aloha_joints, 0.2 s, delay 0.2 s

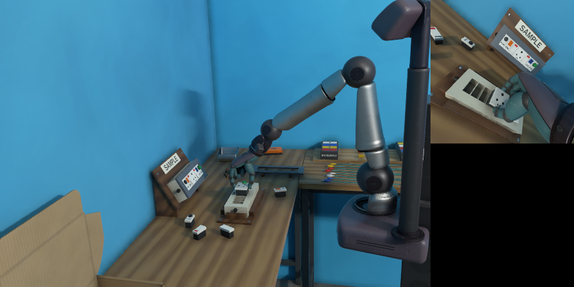R joints -7 10 -1 115 18 20 -24, 511 79 882, -1 1 -100, 97 25 0, 25, tips 15 19 124, 15 74 125, 6 45 63, -10 42 56, -22 42 51. Torso joints 528. Base. Camera -152 1365 1465, 49 -83 -28, -87 -49 -7
[-0.119, 0.170, -0.026, 2.004, 0.322, 0.350, -0.426, 0.26, 0.015, 0.019, 0.124, 0.015, 0.074, 0.125, 0.006, 0.045, 0.063, -0.010, 0.042, 0.056, -0.022, 0.042, 0.051, 0.528, 0.000, 0.000, 0.000]

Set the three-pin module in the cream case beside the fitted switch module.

[-0.103, 0.193, -0.009, 2.019, 0.351, 0.313, -0.458, 0.10, 0.016, 0.032, 0.122, 0.016, 0.062, 0.123, 0.006, 0.044, 0.063, -0.010, 0.042, 0.057, -0.022, 0.042, 0.051, 0.528, 0.000, 0.000, 0.000]
